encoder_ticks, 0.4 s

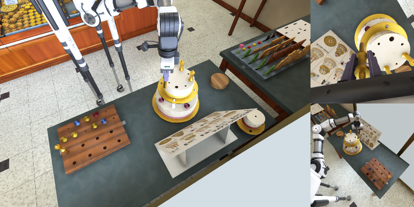R joints -44 107 85 84 73 97 94, 799 8 342, -1 0 -100, -71 70 1, 23. Torso joints 687. Base. Camera 1110 -323 825, -42 35 -84, 68 73 -3
1544,3264,3016,2999,2883,3154,3113,23,687,0,0,2048

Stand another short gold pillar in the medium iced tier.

1516,3256,3023,2932,2903,3165,3209,14,687,0,0,2048
